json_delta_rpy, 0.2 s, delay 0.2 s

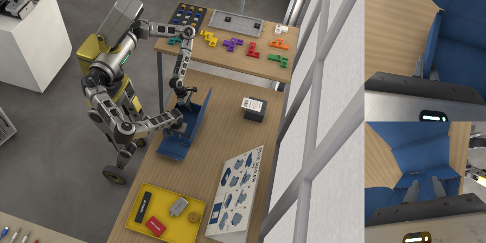R 447 -130 82, 0 11 -99, -100 -2 0, 35. L 449 113 27, 50 1 -87, 1 -100 0, 10. Base. Camera 783 -1021 1579, -19 54 -82, 93 36 3

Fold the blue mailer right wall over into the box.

{"right": {"position": {"x": -3.8, "y": -39.1, "z": 3.8}, "rotation": {"roll": -1.2, "pitch": -0.7, "yaw": 20.1}, "grip": 0.00}, "left": {"grip": 0.00}}
